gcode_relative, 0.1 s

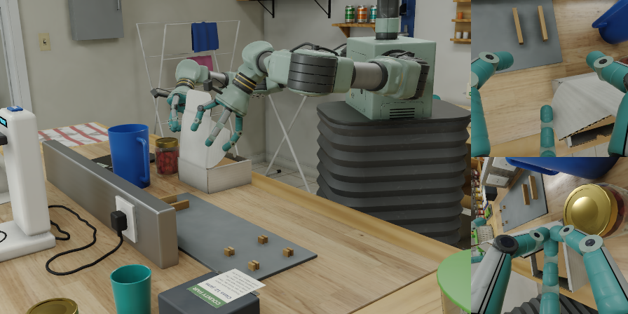R 642 -55 152, 15 80 -57, -31 -51 -80, 0, tips 0 -7 147, 8 4 148, -4 5 146. L 544 185 171, 56 5 -83, 69 -57 44, 92, tips 0 54 147, 46 -27 147, -44 -30 146. Base. Camera 554 1543 508, -5 -96 -28, -100 6 -3

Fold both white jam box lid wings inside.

T1 G91 G1 X-6.3 Y1.6 Z-1.1
T1 M100 (thumb) 0.0 -1.0 -0.2
T1 M100 (index) 0.8 1.1 0.2
T2 G91 G1 X-0.7 Y-8.3 Z-1.3 A-0.9 B1.4 C-3.1 S92.4
T2 M100 (middle) -1.4 0.9 -0.1
